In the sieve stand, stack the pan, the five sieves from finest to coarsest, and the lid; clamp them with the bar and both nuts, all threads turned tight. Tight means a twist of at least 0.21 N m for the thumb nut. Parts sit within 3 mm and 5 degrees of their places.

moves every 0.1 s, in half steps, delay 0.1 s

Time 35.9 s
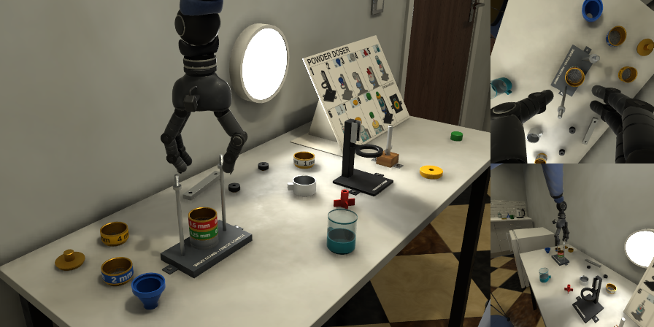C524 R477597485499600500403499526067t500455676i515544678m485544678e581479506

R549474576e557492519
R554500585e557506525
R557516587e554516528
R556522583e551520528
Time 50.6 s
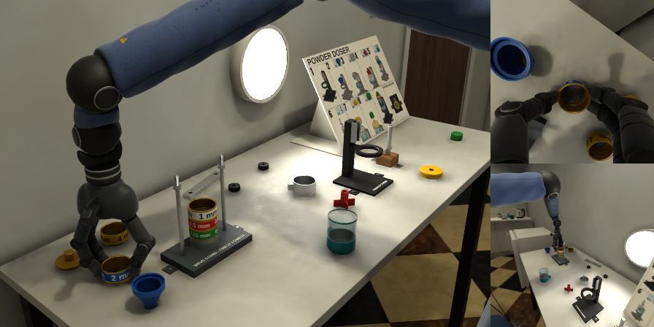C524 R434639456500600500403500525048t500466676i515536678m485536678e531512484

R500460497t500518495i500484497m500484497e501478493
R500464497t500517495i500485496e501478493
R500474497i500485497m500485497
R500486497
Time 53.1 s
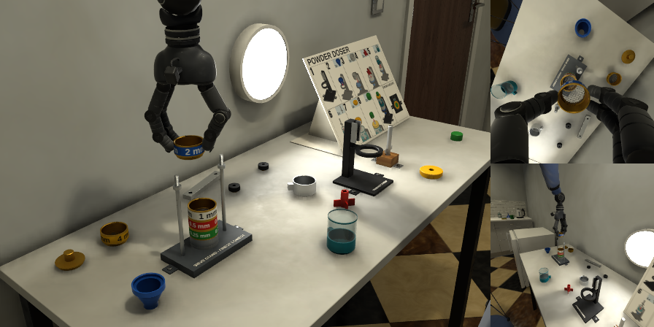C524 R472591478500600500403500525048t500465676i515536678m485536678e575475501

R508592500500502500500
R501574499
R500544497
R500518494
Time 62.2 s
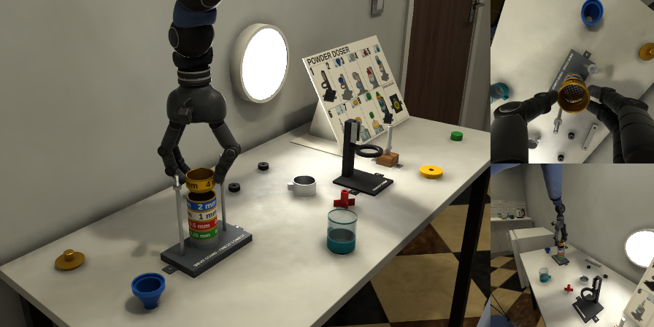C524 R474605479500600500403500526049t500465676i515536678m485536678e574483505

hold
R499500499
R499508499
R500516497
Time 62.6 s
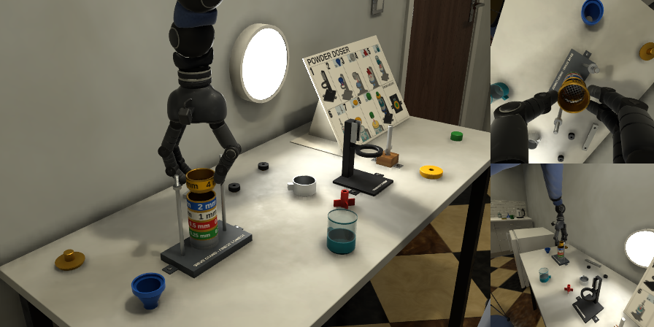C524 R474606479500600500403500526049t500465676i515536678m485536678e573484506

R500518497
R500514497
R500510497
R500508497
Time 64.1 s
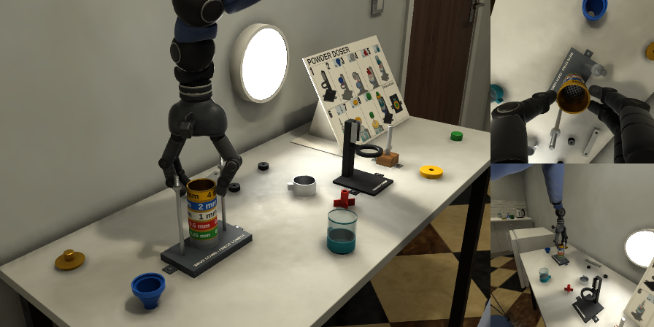C524 R474612479500600500403500526058t500460676i515540678m485540678e572488507

hold
R499488496t500496500i500503500m500503500
R497474497
R486456503m500503500e499478487
R470438510e489470477
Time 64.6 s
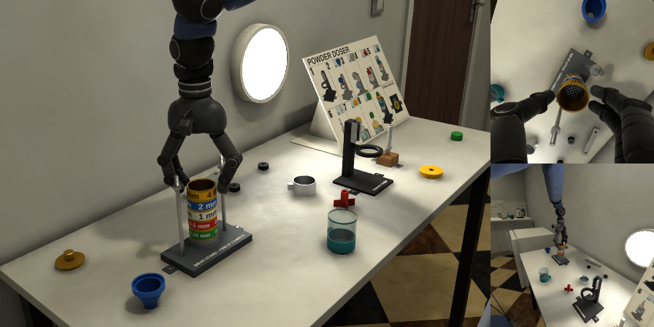C524 R473609479500600500403500526063t500456676i515542678m485542678e572485506

R448438516t500509500i500491500m500491500e470476470
R427456520t500512500i500488500m500488500e447492465
R412486523t500512500i500488500m500488500e429510461
R407512518t500512500i500488500m500488500e419528460
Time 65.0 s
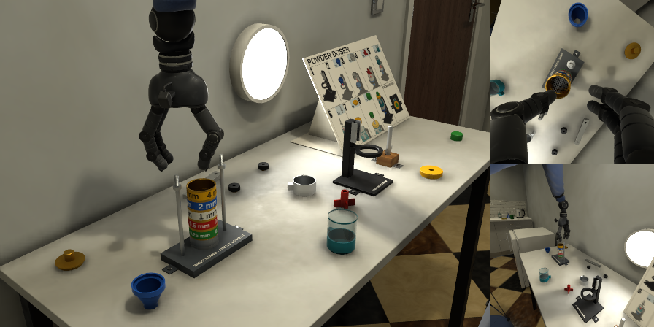C524 R461598483500600500403500525047t500465676i515534678m485534678e562482498

R405528508t500506499i500495499m500495499e415540458
R407538498t500502500i500497500m500498500e412548455
R409540489t500504499i500496499m500497499e413550451
R411542479t500514496i500488497m500489497e415552447
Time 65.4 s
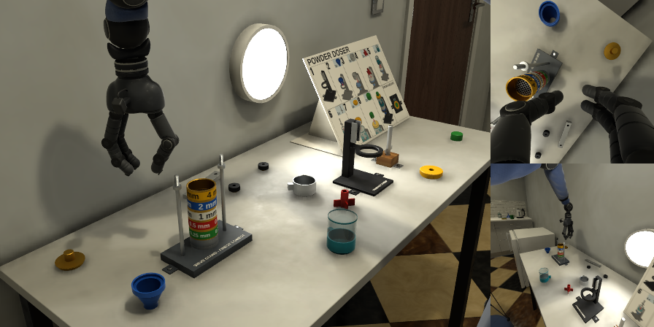C524 R440605485501600499403501526033t500472676i515527678m485527677e544490487

R412544469t500502500i500498500m500499500e415556441
R415546461t500509497i500492498m500492498e418560438
R419550457t500493503i500505502m500503502e420564435
R426554452e427564434
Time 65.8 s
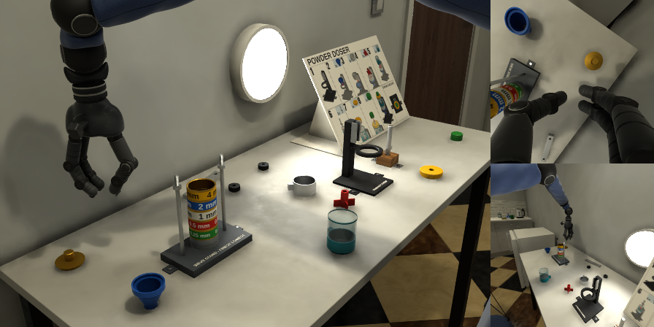C524 R421614479501600499403501526017t500481674i515519676m485521676e527501474

R437564452e435568438
R450572459m500502501
R467568471
R486554483
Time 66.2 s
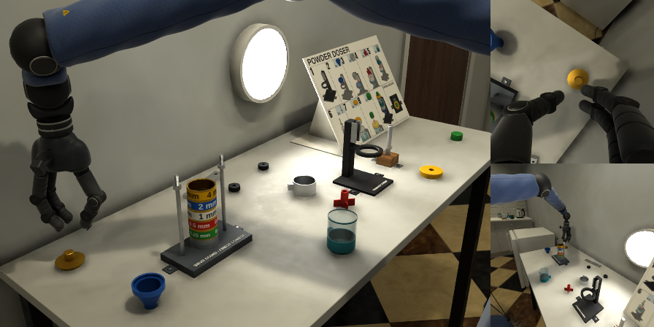C524 R409629470501600500403501526028t500474677i515524678m485524678e515515462

R496532493
hold
hold
hold
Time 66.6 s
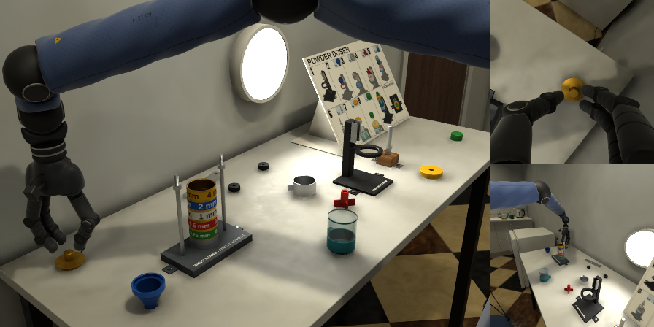C524 R407635469500600500403500526028t500474677i515524678m485524678e514518462

hold
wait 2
R504498499
hold
hold
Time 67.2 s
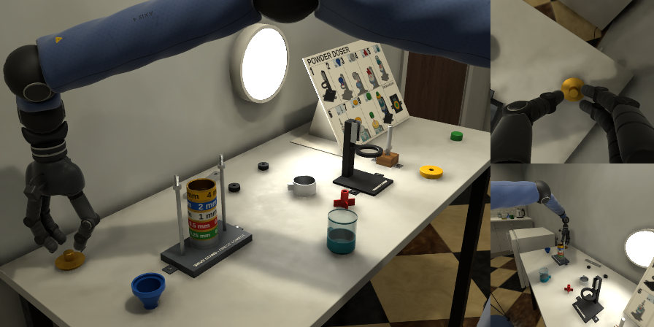C524 R407635469500600500403500526028t500474677i515524678m485524678e514518463

hold
R503506500
R503516500
R503520500
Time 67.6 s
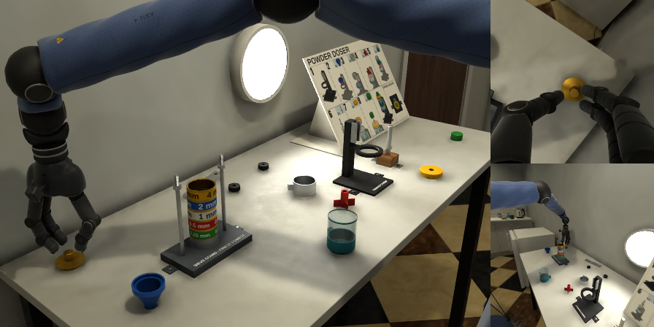C524 R407636469500600500403500526028t500474677i515524678m485524678e514519463

R501520499t500505500i500496500m500496500
R501516499t500506500i500495500m500495500
R501510499t500506500i500495500m500495500
Rt500506500i500495500m500495500
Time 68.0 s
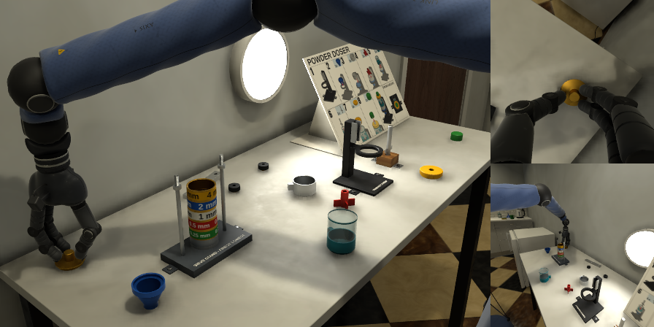C524 R407640469500600500403500525019t500479677i515520678m485520678e514522463

Rt500501500i500498500m500499500
Rt500507497i500494498m500494498
Rt500502500i500497500m500497500
Rt500507498i500495499m500495499
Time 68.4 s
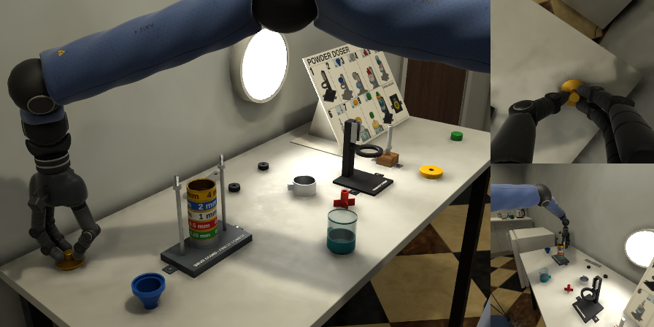C524 R407641469500600500403500526010t500484676i515517678m485516677e514522463

Rt500511496i500492497m500493497
R503490497t500513494i500490496m500491496
R501480499t500509496i500492497m500494498
R501466499t500506498i500494498m500497499
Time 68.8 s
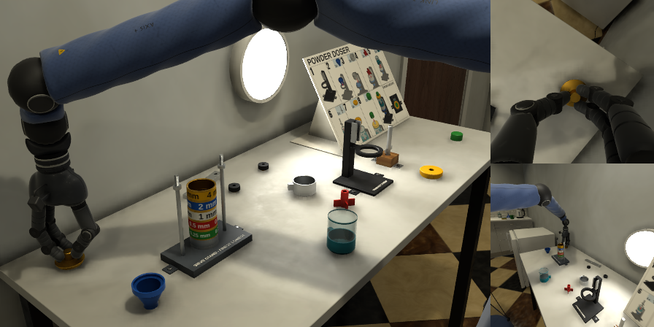C524 R407639469500600500403500526007t500486675i515516678m485514677e514521463

R501460499t500505499e500480492
R501464499m500497499
R503474497
R501484499t500505498i500495498
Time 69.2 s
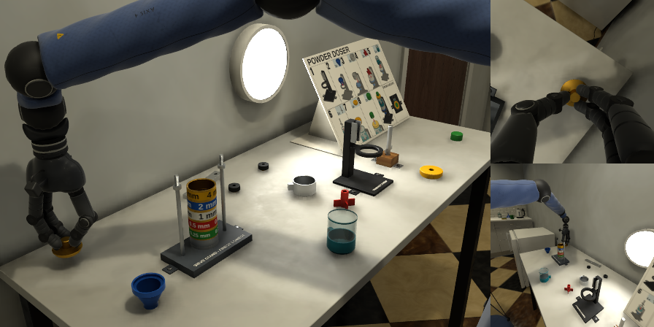C524 R407632469500600500403500526008t500485676i515516678m485514677e515516463

R501494499t500504499i500496499m500498500
Rt500503499i500497499m500499500
Rt500502499m500499500
R503494497t500501499i500498499m500501500
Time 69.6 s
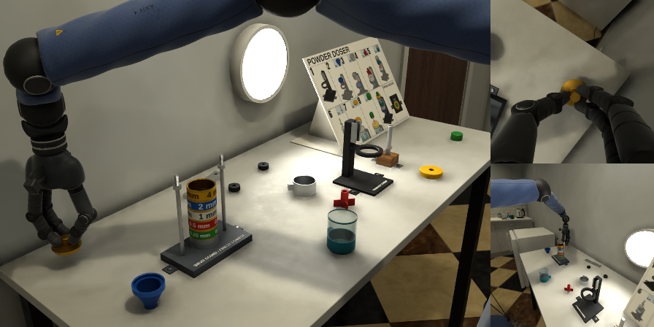C524 R407632469500600500403500526008t500485676i515517678m485515678e515516463

R508480500
R518464501t500500499
R538444504t500502500i500497499m500499500
R557426505t500505499i500495499m500497499e548440545
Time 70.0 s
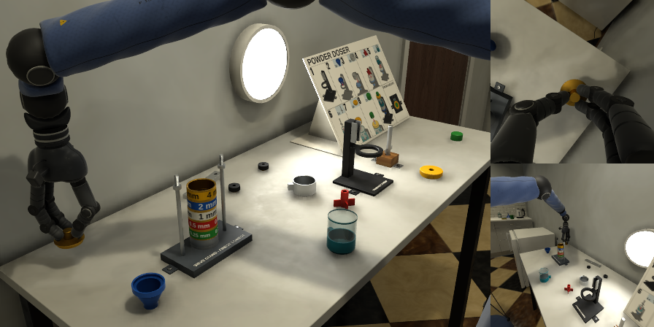C524 R411625470500600501403500525010t500484676i515517678m485516678e519510467

R571418511t500508497i500493497m500495498e561432552
R575420509t500507497i500494498e567436552
R576422508t500504498i500496498m500497499e565440548
R576422508t500502499i500497499m500498500e565442542
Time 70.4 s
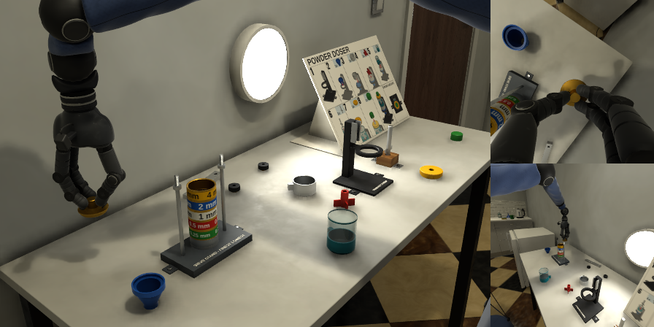C524 R427609472499600501403499526008t500485676i515516678m485515677e534494479

R576422508e565446536
R575424509i500496499e564450532
R575422509m500498499e567450529
R576424508e569452529
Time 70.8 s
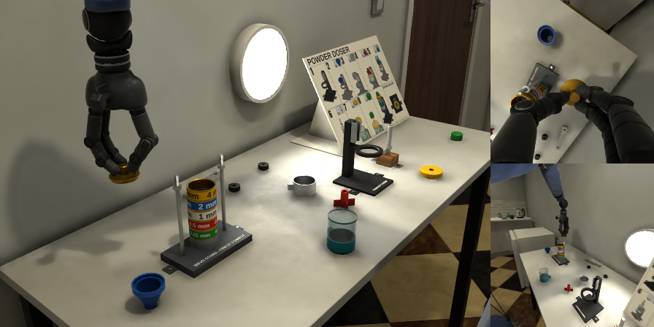C524 R443592475499600501403499526009t500484676i515516678m485515678e551481488

R585440508i500497499m500499499e574458531
R593458511e581444521
R596488511e579458525
R592512509m500498500e571488536
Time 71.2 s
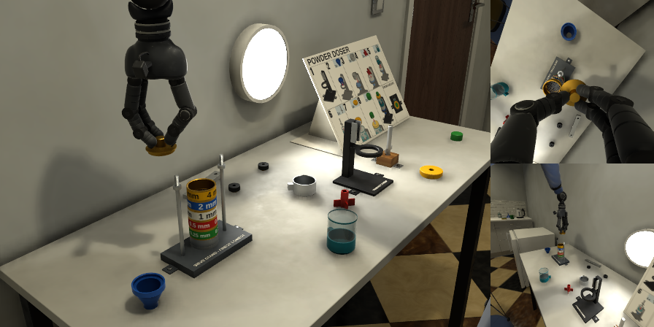C524 R462584477499600501403499526009t500484676i515516678m485515677e569470494

R574546508t500504499i500496499e550520544
R551564505m500497499e527538541
R525560500499500499500e507548535
R508544497t500502499i500497499m500498499e497544525
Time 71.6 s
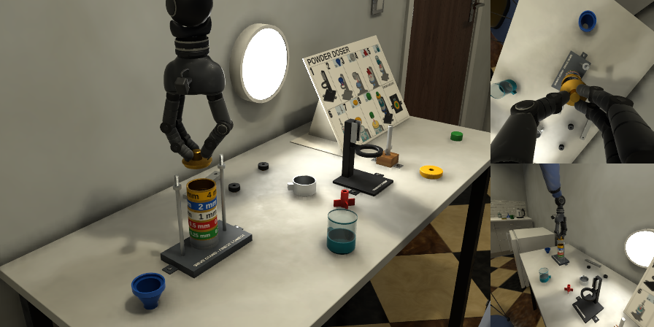C524 R474596479500600500403500525009t500484677i515516678m485515678e576476502

R501520496i500498499m500499500
Rt500501499m500500499
Ri500499499m500501500
Rt500501500
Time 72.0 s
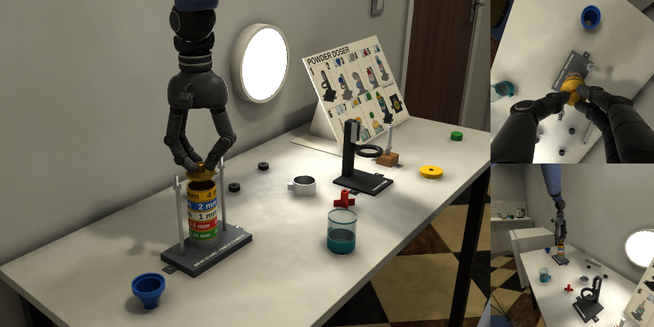C524 R475599479500600500403500526010t500484676i515517678m485515677e576478504

Rt500503499i500497499m500498500
Rt500505498i500495498m500496499
R497498497
hold
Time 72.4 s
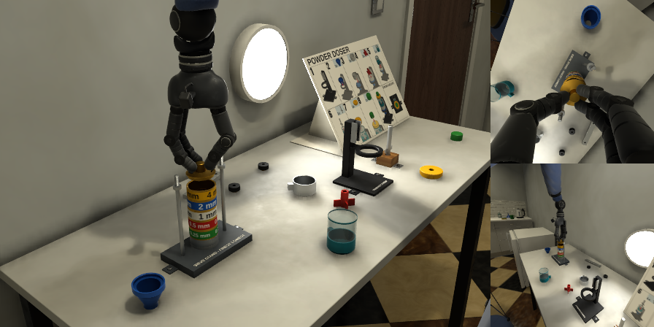C524 R474599479500600500403500526009t500485676i515516678m485515678e576479504

R499498496t500504499i500496499m500498499
hold
hold
Rt500503499
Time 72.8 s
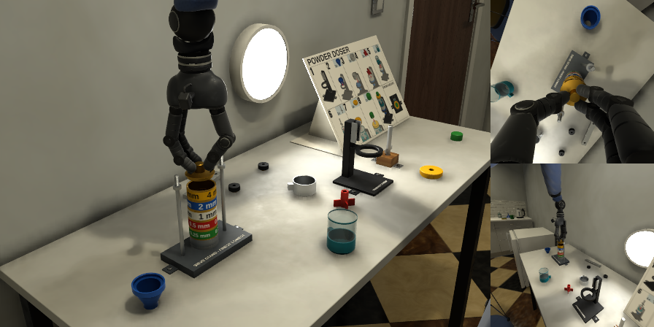C524 R474599479500600500403500526009t500485676i515516678m485515678e576479504

R500502497i500497499
R500512497t500502499
R500520497m500499499
R500520497m500499500
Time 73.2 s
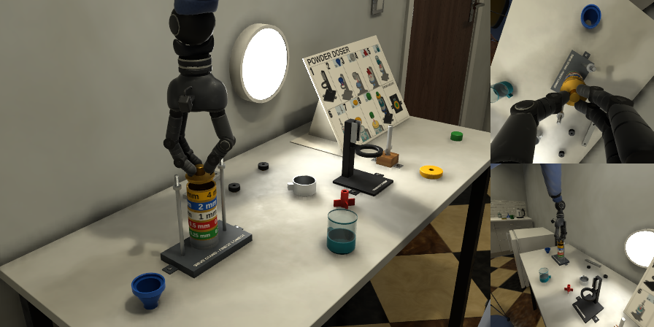C524 R474602479500600500403500526009t500484676i515516678m485515677e575480504

R500516497t500503499
R500512497t500504498i500496498m500497499
R500508497t500505498i500495498
R500506497
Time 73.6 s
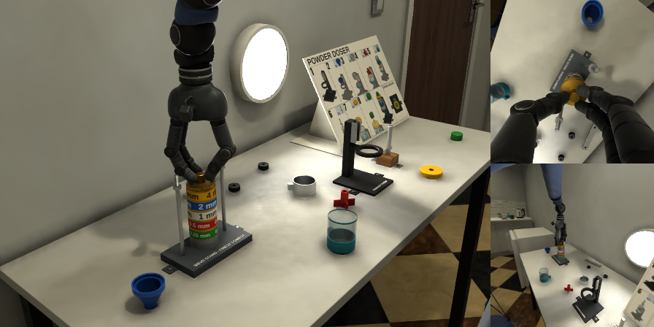C524 R474605479500600500403500526009t500485676i515516678m485515677e574483505

Rt500506498m500496498
Ri500494498m500496499
Rt500507498
Rm500496499
hold
R500500497t500503499i500497499m500498499
Rt500500499i500499500m500499500
Rt500498500i500502500m500502500
Rt500497500i500503500m500503500
Rt500496500i500504500m500504500
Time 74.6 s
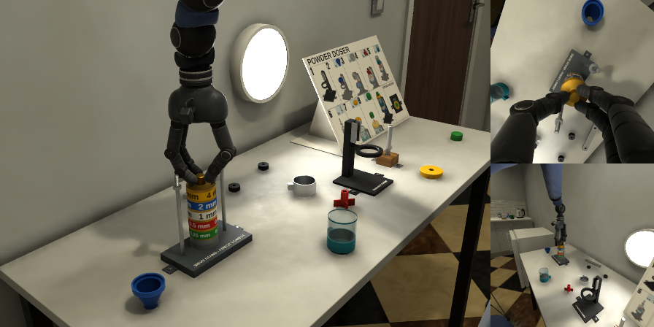C524 R474606479500600500403500526011t500483676i515517678m485515677e574483505

Ri500504500m500504500
Rm500502500
hold
R500488497t500491500i500508500m500508500
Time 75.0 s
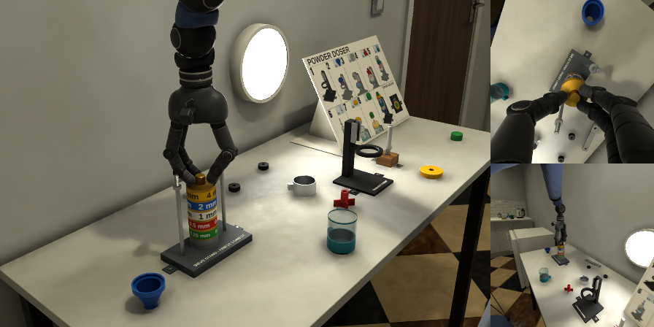C524 R474606479500600500403500526018t500480676i515521678m485519677e574483505

R500472497t500490500m500510500e504484493
R499448507500488500500t500491500
R497428523500466500500i500503500
R495430540500446500500
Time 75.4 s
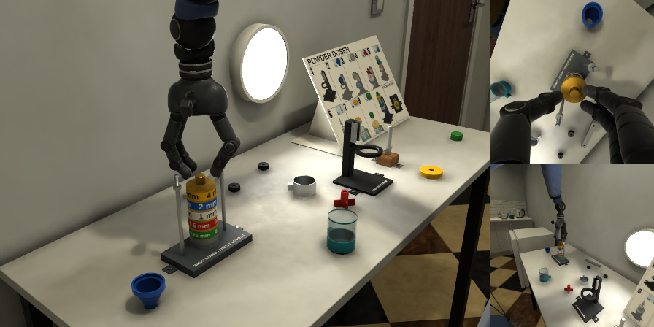C524 R474598480500600500402500519036t500470676i515528678m485528677e577477503

R493448552501432499500e504458476
R490470561501424499500e497464475
R489488559500420500500e493478482
R492504559500418500500e489488486
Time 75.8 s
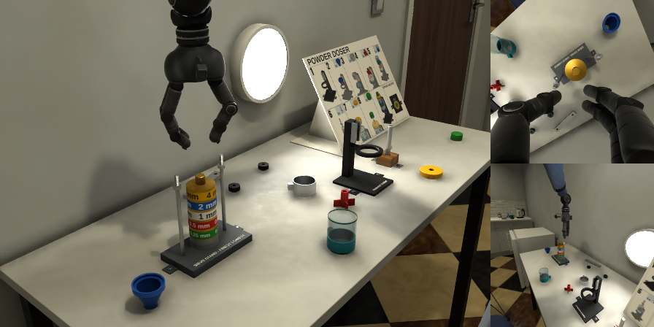C524 R472589492500600499405500468037t500469676i515529678m485529677e578469498

R492514559501418501500e484494487
R492524559501420501500e482500490
R492536559501420501500e476508493
R492546559501422501500e472516495
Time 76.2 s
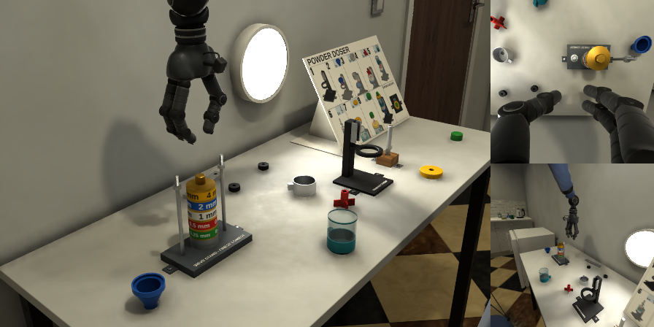C524 R470593506500600499441499419038t500469676i515529678m485529677e574468496

R492552559501420501500
R492556559501420501500
R493558558503420503500
R493560558503420503500e459528493
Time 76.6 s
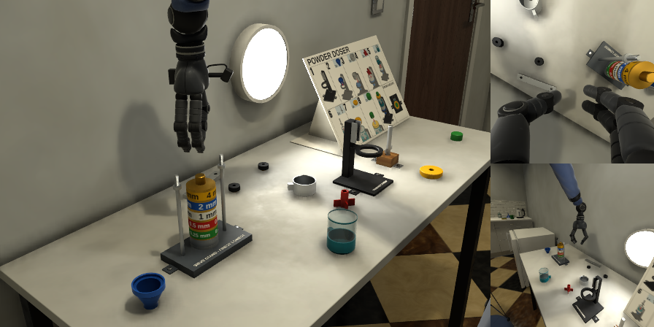C524 R468606520500600499497499400038t500469676i515529678m485529677e568472495

R493560558501420501500e458536497
R492560559501420501500e466556514
R492562559501420501500e476574530
R493568558501424501500e479584533
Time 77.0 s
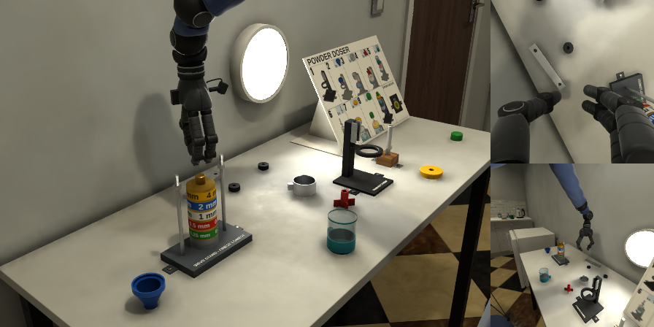C524 R467619533500600499554499416038t500469676i515529678m485529677e561482496

R493574552501428501500e476588530
R495568537501444501500e480580526
R496552518503468500500e492566523
R499530507504486501500e496548518
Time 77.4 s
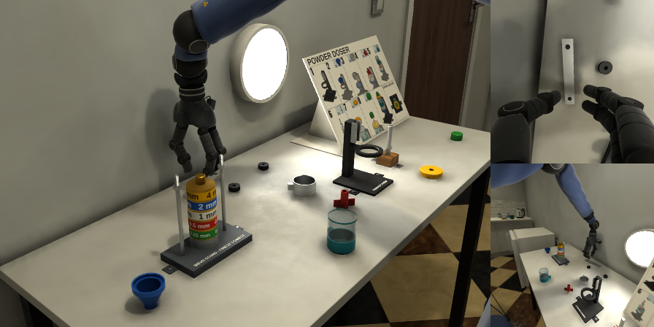C524 R465634544500600499586499450038t500469676i515529678m485529677e558497502

hold
R501498499
hold
hold
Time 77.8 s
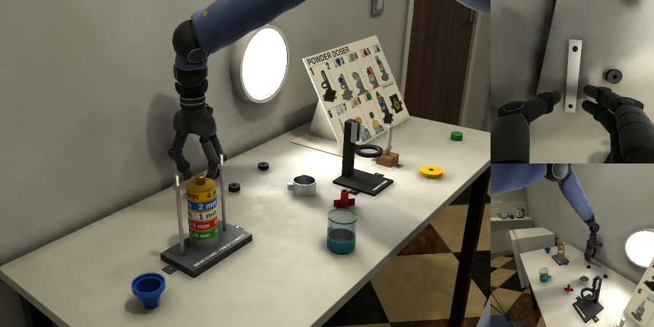C524 R465637545500600500588500453038t500469676i515529678m485529677e558499503

R499508499500502500500
R499516501500504500500e493538510
R499522501e496544513
R500522500t500503500i500496500m500497500e494540511
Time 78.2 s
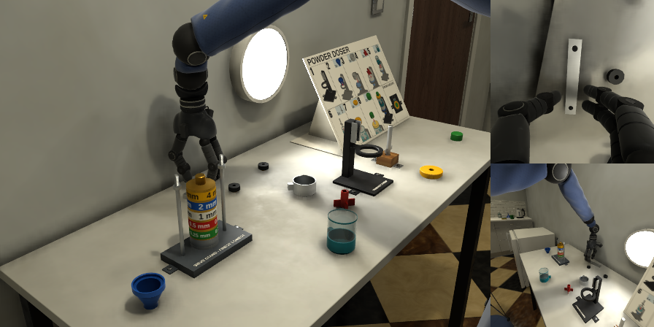C524 R465640545500600500587500451038t500469676i515529678m485529677e558503505

R501518496t500504500e492536509
R501510496i500496500m500497500e497530509
R500502497500500500500t500504500i500496500m500496500
Rt500504500i500496500
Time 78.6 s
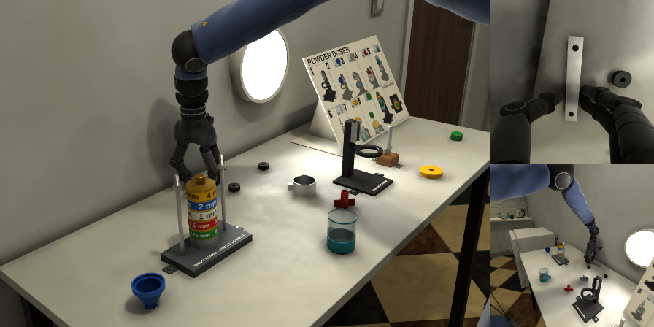C524 R465643545500600500587500451031t500473676i515526678m485526677e559507506

Rt500504500i500496500m500497500
Rt500504500i500496500m500497500
Rt500504500i500496500m500497500
Rt500504500i500496500m500497500
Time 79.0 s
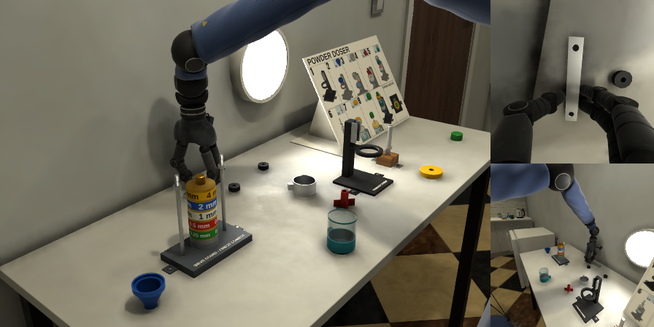C524 R465643545500600500587500451022t500477676i515521678m485522677e559507506

Rt500499500i500501500m500497501
Rt500499500i500501500m500500501
R503494497t500510497i500492498m500494498
R501484499t500521492i500484495m500487495e501512504
R500468497t500529487i500478491m500480491e506514508
R500458497t500527487e509510508
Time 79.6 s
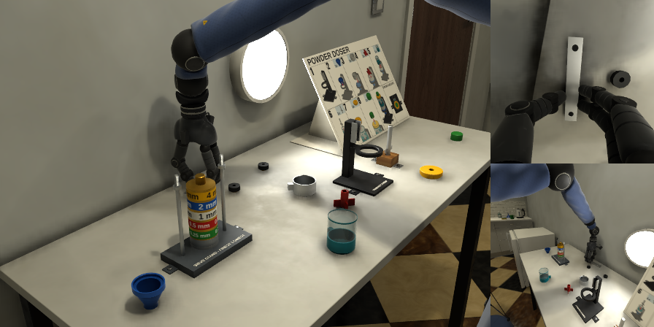C524 R465642545500600500587500451018t500479676i515520678m485520677e561507508

R500460497t500527487i500478491m500479492e503510506
R500472497e497512503
R500486497e494510500
hold
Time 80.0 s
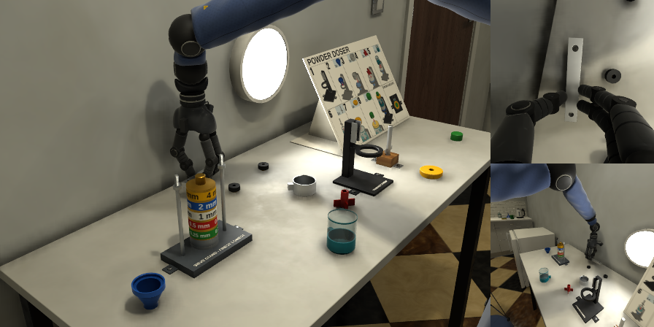C524 R465635545500600500587500451017t500480676i515519678m485519677e563507509

hold
hold
hold
hold
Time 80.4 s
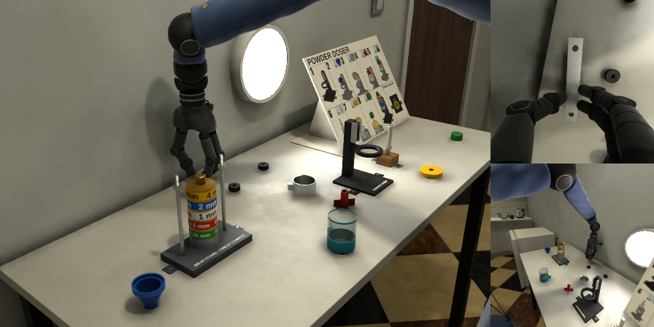C524 R465635545500600500587500451016t500480676i515519678m485519677e563507509

R501494496
R501496496t500511495i500488496m500490496
Rt500488508i500507505m500507505
Rt500490508i500505505m500505505
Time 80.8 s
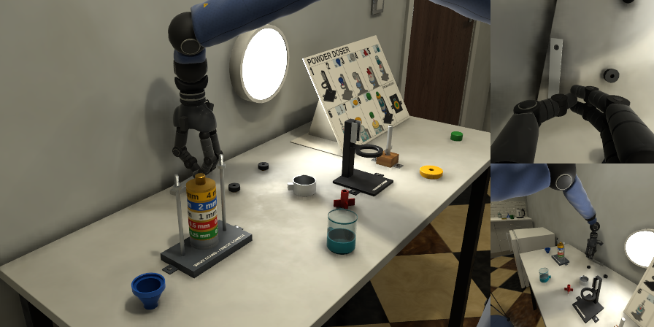C524 R465635545500600500587500451000t500496670i515507674m485507674e563507509

Rt500493506i500503504m500503504
Rt500497503i500502502m500502502
R501496496500512500500t500488500i500512500m500511500e499524507
R503496494500528500500t500481500i500519500m500518500e504542516
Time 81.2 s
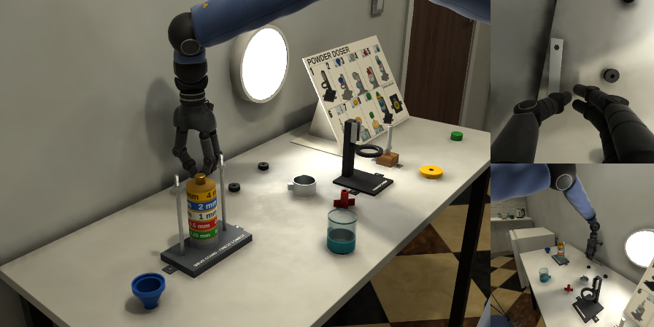C524 R465635545500600500586500448005t500486677i515513678m485513678e563508510

R503498494500548500500
R499500490501564499500
R487498487501572499500
R474498483501572499500e470532490
